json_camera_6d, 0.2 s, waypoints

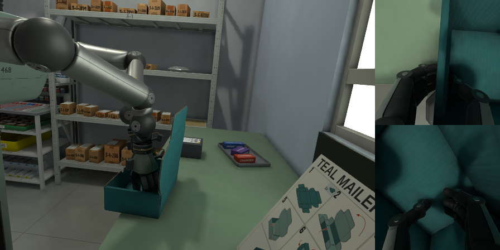R -146 224 749, -5 97 23, 74 19 -64, 23, tips 0 -22 143, 23 20 146, 0 19 145, -23 21 145. L -152 179 917, 29 94 19, -16 24 -96, 19, tips 0 29 144, 23 -8 143, 0 -8 144, -23 -7 145. Base. Camera 1218, 7 -97 -23
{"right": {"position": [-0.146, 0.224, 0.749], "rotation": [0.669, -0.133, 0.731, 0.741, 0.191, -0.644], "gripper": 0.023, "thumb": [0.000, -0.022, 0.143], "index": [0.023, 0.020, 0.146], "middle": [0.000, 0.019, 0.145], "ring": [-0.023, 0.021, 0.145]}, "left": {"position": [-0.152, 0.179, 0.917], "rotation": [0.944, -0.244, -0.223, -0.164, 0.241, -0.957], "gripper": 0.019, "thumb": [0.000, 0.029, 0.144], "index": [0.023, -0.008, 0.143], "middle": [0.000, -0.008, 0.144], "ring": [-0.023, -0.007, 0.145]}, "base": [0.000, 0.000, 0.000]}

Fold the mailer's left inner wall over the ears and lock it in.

{"right": {"position": [-0.148, 0.238, 0.748], "rotation": [0.675, -0.129, 0.726, 0.736, 0.189, -0.651], "gripper": 0.026, "thumb": [0.000, -0.022, 0.144], "index": [0.023, 0.020, 0.146], "middle": [0.000, 0.021, 0.146], "ring": [-0.023, 0.021, 0.146]}, "left": {"position": [-0.149, 0.173, 0.926], "rotation": [0.942, -0.248, -0.226, -0.230, 0.013, -0.973], "gripper": 0.000, "thumb": [0.000, 0.002, 0.134], "index": [0.023, 0.000, 0.140], "middle": [0.000, -0.001, 0.141], "ring": [-0.023, 0.005, 0.141]}, "base": [0.000, 0.000, 0.001]}
